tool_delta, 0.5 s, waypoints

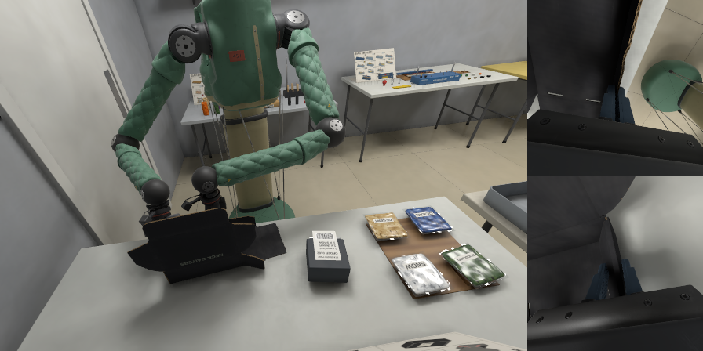R -372 646 500, 14 83 -54, -98 3 -20, 24. L -224 648 619, 0 100 1, -20 -1 98, 3. Base. Camera 709, -5 58 82, 100 8 0

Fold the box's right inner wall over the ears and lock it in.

R498502506497503499497 L500501501499500501497 B500500500
